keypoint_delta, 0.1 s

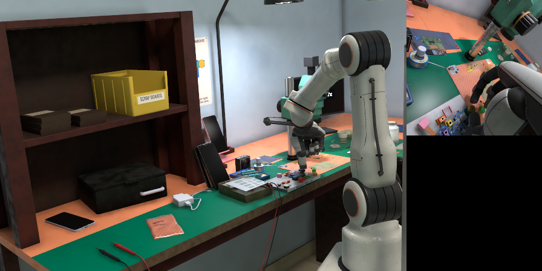R 316 529 1687, 4 100 4, 31 -5 95, 5, tips 18 47 156, 31 84 158, 9 63 99, -14 60 88, -31 57 79. Camera 560, -2 22 97, 100 8 0

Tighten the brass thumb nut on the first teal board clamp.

R500500500502499505499500495t492506499i508494499m500500500r500500500l500500500
